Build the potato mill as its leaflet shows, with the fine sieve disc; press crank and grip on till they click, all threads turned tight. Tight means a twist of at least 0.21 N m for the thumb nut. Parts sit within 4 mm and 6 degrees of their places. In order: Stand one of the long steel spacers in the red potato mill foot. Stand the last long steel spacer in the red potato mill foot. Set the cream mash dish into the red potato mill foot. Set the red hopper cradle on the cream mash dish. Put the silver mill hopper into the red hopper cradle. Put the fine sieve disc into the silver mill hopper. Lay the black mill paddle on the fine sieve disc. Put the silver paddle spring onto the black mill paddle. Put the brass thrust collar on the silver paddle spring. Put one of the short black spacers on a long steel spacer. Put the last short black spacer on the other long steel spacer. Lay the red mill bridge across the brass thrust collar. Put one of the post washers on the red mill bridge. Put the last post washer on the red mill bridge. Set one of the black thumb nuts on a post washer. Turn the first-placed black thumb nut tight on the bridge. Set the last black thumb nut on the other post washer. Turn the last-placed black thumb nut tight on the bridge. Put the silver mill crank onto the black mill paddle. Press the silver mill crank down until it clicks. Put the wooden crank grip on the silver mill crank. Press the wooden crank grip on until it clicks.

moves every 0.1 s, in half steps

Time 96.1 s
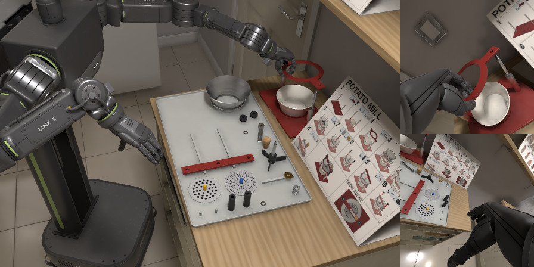C545 R465682418500600500597500477081t513490603i518589604m503590605r489590602l476588586e381657383 L577706532520598504407520469010t513471604i520448605m506448605r491464547l482465543e489670575

L492496501506506501500
L494496501
hold
hold
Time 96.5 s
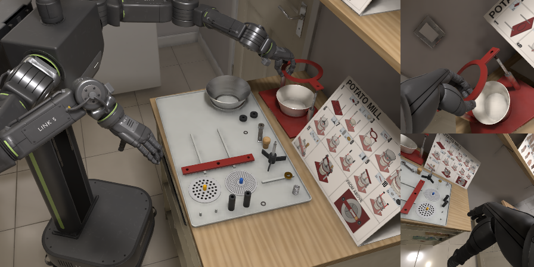C545 R465682418500600500597500477081t513490603i518589604m503590605r489590602l476588586e381657383 L576706532519598505406520471010t513471604i520448605m506448605r491464547l482465543e489670575

L498498502500500500500
hold
hold
L498498502500500500500
L498498500502500502500
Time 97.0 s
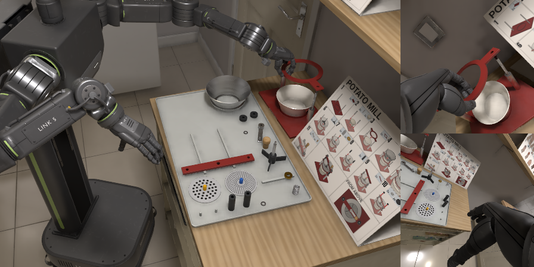C545 R465682418500600500597500477081t513490603i518589604m503590605r489590602l476588586e381657383 L576706532519598505406520471010t513471604i520448605m506448605r491464547l482465543e489670575

L498500500
L498502500504500501500
L498504502504500501500
L498504502504500501500
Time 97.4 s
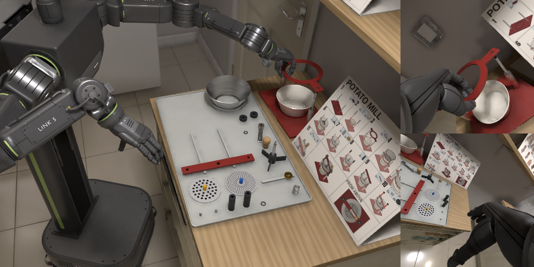C545 R465682418500600500597500477081t513490603i518589604m503590605r489590602l476588586e381657383 L576707532518598507406519472010t513471604i520448605m506448605r491464547l482465543e489670574

L498502502504500503500
L498502502
L498500502502500500500
hold
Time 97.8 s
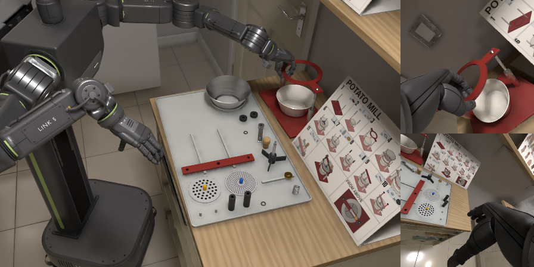C545 R465682418500600500597500477081t513490603i518589604m503590605r489590602l476588586e381657383 L576707532516598509406518472010t513471604i520448605m506448605r491464547l482465543e489670573

hold
hold
L498500502500502500500
L498502502500502502500t502483494i499510496m498511494
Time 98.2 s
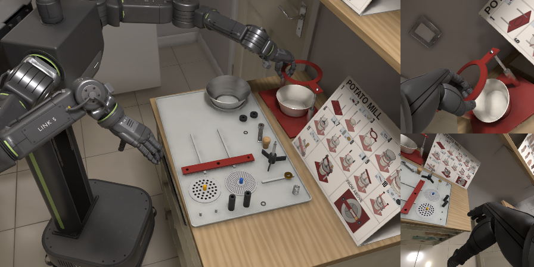C545 R465682418500600500597500477081t513490603i518589604m503590605r489590602l476588586e381657383 L576708532516598509406518473010t513471604i520448605m506448605r491464547l482465543e489670573

L498504502
L498504502
L498506502
L500506502i498509497m500509495
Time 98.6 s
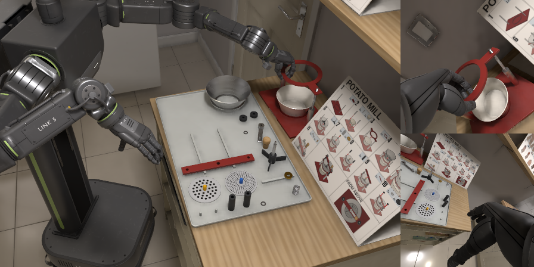C545 R465682418500600500597500477081t513490603i518589604m503590605r489590602l476588586e381657383 L576709532515598509405517473010t512472604i521449605m504449604r491464547l482465543e489670573

L498504502
L495502503e502494498
hold
L496500501
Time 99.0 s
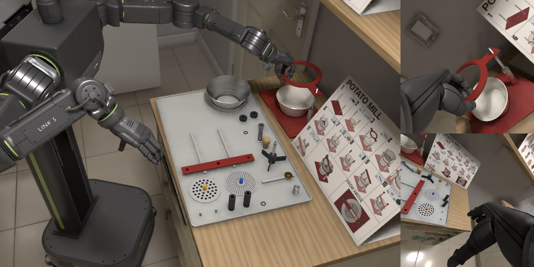C545 R465682418500600500597500477081t513490603i518589604m503590605r489590602l476588586e381657383 L576710532515598509405517473010t512472604i521448605m505449604r491464547l482465543e489670573

L496502499
L498504502
L498506502
L498506502
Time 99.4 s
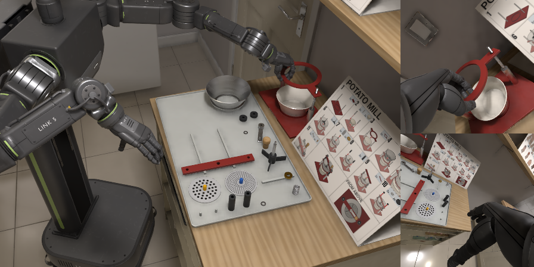C545 R465682418500600500597500477081t513490603i518589604m503590605r489590602l476588586e381657383 L576711532515598509405517473010t512471604i521448605m505448604r491464547l482465543e489670573

hold
hold
hold
hold
L500498502500502500500
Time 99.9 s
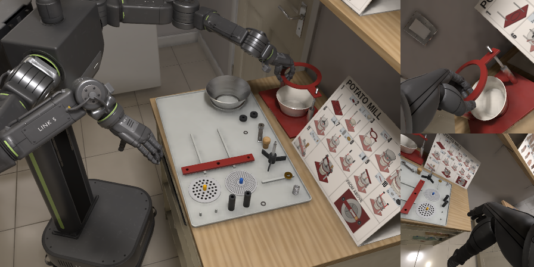C545 R465682418500600500597500477081t513490603i518589604m503590605r489590602l476588586e381657383 L576711532515598509405517473010t512471604i521448605m505448604r491464547l482465543e489671573

L499498504
L497498504
L496498501500498498500
hold
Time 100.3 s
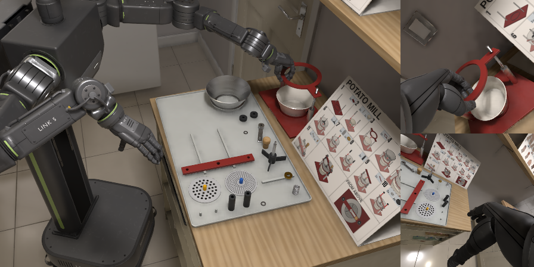C545 R465682418500600500597500477081t513490603i518589604m503590605r489590602l476588586e381657383 L576711532516598509405517473010t512471604i521448605m505448604r491464547l482465543e489671573

L496500499
L498500502
hold
hold
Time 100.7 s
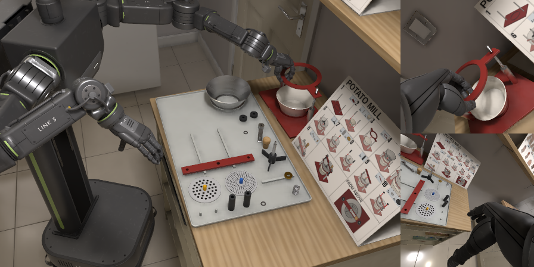C545 R465682418500600500597500477081t513490603i518589604m503590605r489590602l476588586e381657383 L576712532516598509405518473010t512471604i521448605m505448604r491464547l482465543e489671573

hold
L498500502498500502500
L498504502
L498508502496500501500
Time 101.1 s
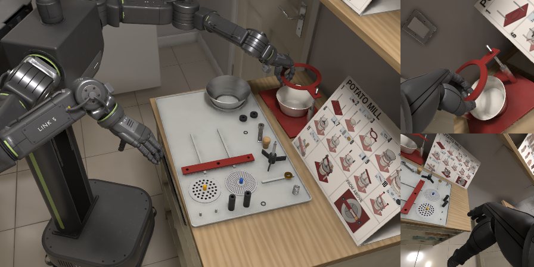C545 R465682418500600500597500477081t513490603i518589604m503590605r489590602l476588586e381657383 L576712532515599508405516473010t512471604i521448605m505448604r491464547l482465543e489671572

L498508502496500501500
L497508504496500501500
L497508504496500501500
Li498510496m500509496
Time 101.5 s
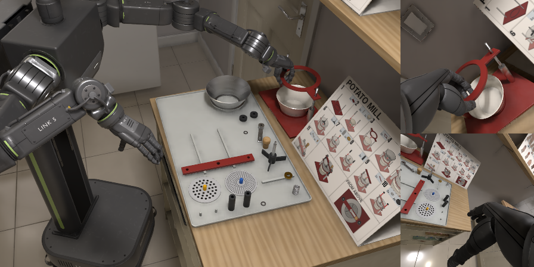C545 R465682418500600500597500477081t513490603i518589604m503590605r489590602l476588586e381657383 L576714532513599506405514472010t512471604i521448605m505448604r491464547l482465543e489672573

hold
hold
hold
L498510500500500502500
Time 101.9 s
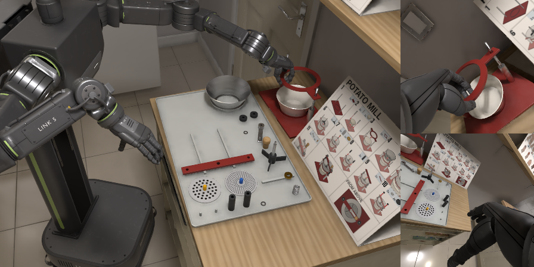C545 R465682418500600500597500477081t513490603i518589604m503590605r489590602l476588586e381657383 L576715532513599505405514472010t512471604i520448605m505448604r491464547l482465543e489672573

L500524500
L500536502
L498542502
L498542502
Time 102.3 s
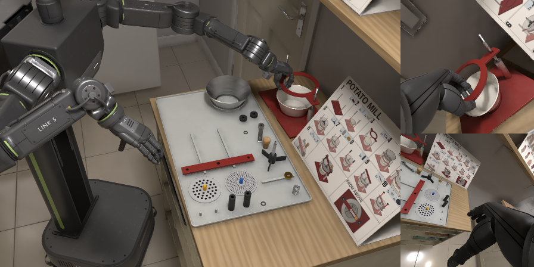C545 R465682418500600500597500477081t513490603i518589604m503590605r489590602l476588586e381657383 L576721532512599505405513472010t512471604i520448605m505448604r491464547l482465543e489675571

L498540502
L498532502
L498524502
L498512502
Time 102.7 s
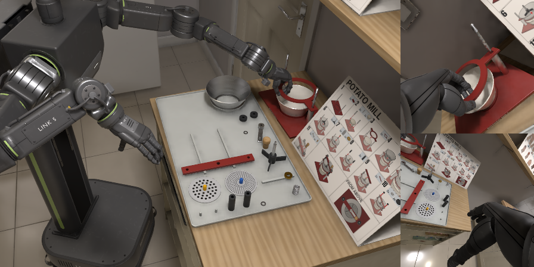C545 R465682418500600500597500477081t513490603i518589604m503590605r489590602l476588586e381657383 L576727532512599505405513472010t512471604i520448605m505448604r491464547l482465543e488678570

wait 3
Lt501491497i499505498m500505498
L498496502t500499500i500501500m500501500
Lt500501500i500499500m500499500
L498494502t500501500i500498500m500498500
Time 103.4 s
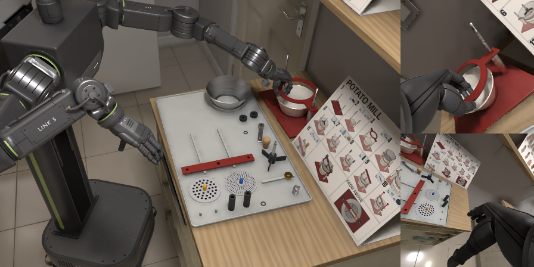C545 R465682418500600500597500477081t513490603i518589604m503590605r489590602l476588586e381657383 L576727532512599505405513472013t512473605i520447605m506448605r491464547l482465543e488678570

L493478503t500502500i500498500m500498500
L483458506t500502500i500497500m500497500
L454448513499506492500t500506500i500496500m500496500r500502502l500501502e490478571
L418452522500512484500i500497500r501502503
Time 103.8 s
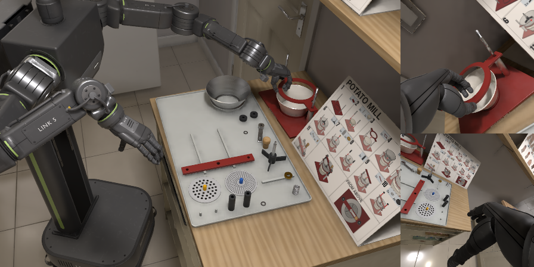C545 R465682418500600500597500477081t513490603i518589604m503590605r489590602l476588586e381657383 L574722532514599505405515473019t512476604i520444605m506444605r491464547l482465543e488676575

L388468532501520478500t501504500r500501505l501502504
L374484536500524474500r500500504l500501502
L367500537500526470500r500500502
L366508535501528468500r500500502l501501502e423510616
